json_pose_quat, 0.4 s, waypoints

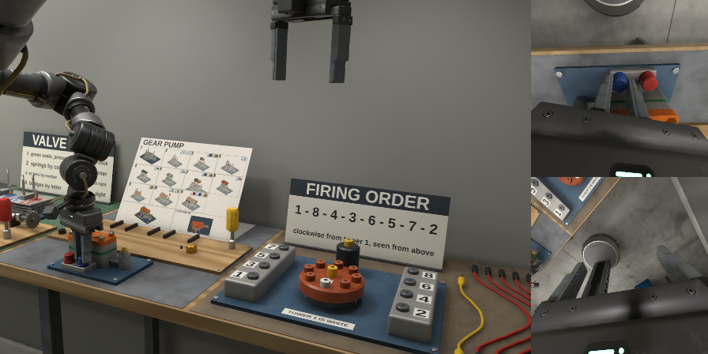R 498 -390 486, 0 0 -100, 0 -100 0, 110. L 350 212 39, 0 1 -100, -25 97 1, 22. Camera 36 -891 484, 60 77 -22, 79 -61 3
{"right": {"position": [0.498, -0.390, 0.486], "rotation": [0.001, -1.000, 0.000, 0.000], "gripper": 0.110}, "left": {"position": [0.350, 0.212, 0.039], "rotation": [0.001, -0.125, 0.992, 0.004], "gripper": 0.022}}

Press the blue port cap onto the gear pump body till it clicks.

{"right": {"position": [0.499, -0.390, 0.486], "rotation": [0.000, -1.000, 0.000, 0.000]}, "left": {"position": [0.350, 0.212, 0.029], "rotation": [-0.002, -0.125, 0.992, 0.002], "gripper": 0.000}}
